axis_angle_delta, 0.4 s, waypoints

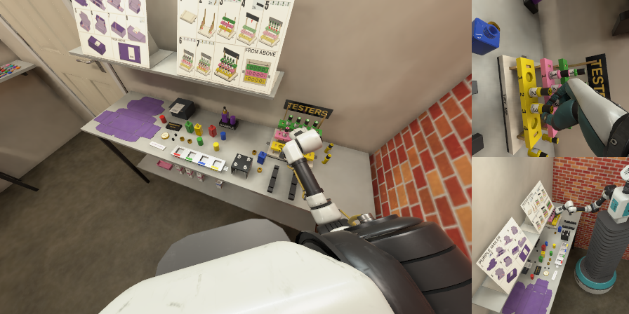R 459 -438 112, 4 -51 -86, 100 7 1, 7, tips 16 30 124, 16 59 126, 7 45 63, -10 43 56, -22 42 50. Base. Head -14 55. Camera 61 -22 711, 55 -14 -82, -24 -97 0

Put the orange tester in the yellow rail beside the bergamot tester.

position: 0.0 0.0 -0.1; rotation: 0.20 0.96 -0.21 0.1; gripper: 1.2; thumb: 0.0 -0.4 0.0; index: -0.1 0.5 0.0; middle: 0.0 0.0 0.0; ring: 0.0 0.0 0.0; little: 0.1 -0.1 0.1
